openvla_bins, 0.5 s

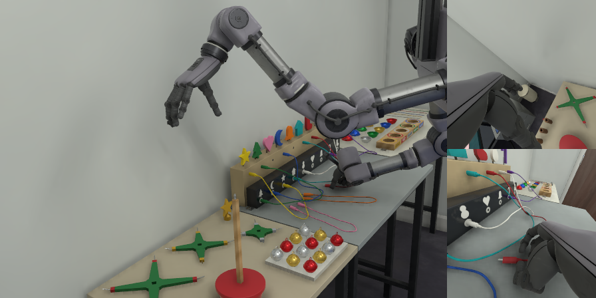R 430 145 1895, -31 77 56, 61 -29 74, 7, tips 16 31 108, 22 62 110, 5 44 74, -11 40 66, -27 38 59. L -67 -78 1145, 11 96 25, 90 -21 39, 96, tips 15 12 123, 26 -105 124, 5 -106 125, -16 -106 122, -40 -102 103. Base. Camera 806, -6 -94 -34

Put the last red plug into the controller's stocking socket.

126 133 130 127 128 127 18 128 129 128 128 128 128 128 128 128 128 128 128 128 128 128 128 128 128 128 128 128 255 128 128 128 128 128 128 128 128 128 128 128 128 128 128 128 128 128 128
